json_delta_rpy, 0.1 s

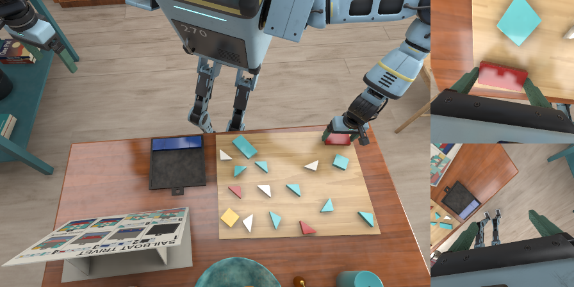R 461 -294 408, 0 0 -100, 0 -100 0, 110. L 133 553 28, -1 0 -100, 36 -93 -1, 95. Camera 748 328 918, -40 -20 -89, -41 91 -2

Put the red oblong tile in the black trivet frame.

{"left": {"position": {"x": 0.4, "y": -0.5, "z": 3.8}, "grip": 0.81}}
